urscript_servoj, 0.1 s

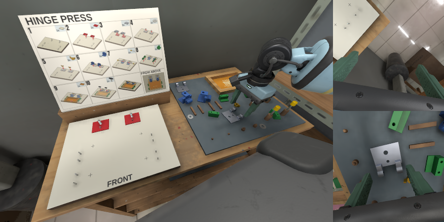R joints 133 88 -100 121 -88 93 -55, 387 -443 61, 0 0 -100, 100 -5 0, 65. L joints 154 63 -93 116 -63 107 -99, 399 308 241, -1 0 -100, -42 91 0, 110. Torso joints 369. Base. Head -25 48. Camera 199 -33 419, 61 -28 -74, -42 -91 0
servoj([2.3239, 1.5371, -1.7449, 2.1075, -1.5363, 1.6163, -0.9544]) # right
rq_move(103) # right
servoj([2.6800, 1.1018, -1.6237, 2.0297, -1.1053, 1.8722, -1.7194]) # left
rq_move(0) # left
set_torso([0.369])
set_base([0.000, 0.000, 0.0000])
set_head([-0.4352, 0.8376])

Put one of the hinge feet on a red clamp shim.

servoj([2.3197, 1.5366, -1.7472, 2.1081, -1.5396, 1.6113, -0.9533]) # right
